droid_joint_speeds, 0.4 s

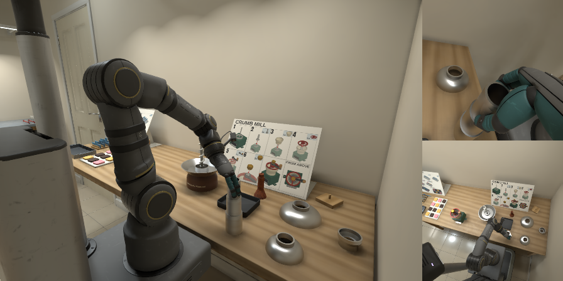R joints 11 -17 14 137 -33 80 155, 279 -103 999, 23 -22 -95, -70 -72 0, 33, tips 13 16 104, 20 61 105, 5 61 105. Torso joints 521. Base. Camera -211 -391 1301, 77 58 -26, 60 -80 -1

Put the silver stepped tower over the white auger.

[-0.16, -0.15, 0.09, -0.27, 0.02, 0.21, -0.40, 0.77, 0.000, -0.006, 0.003, 0.002, 0.006, 0.002, -0.001, 0.003, 0.005, 0.000, 0.000, 0.000, 0.000]
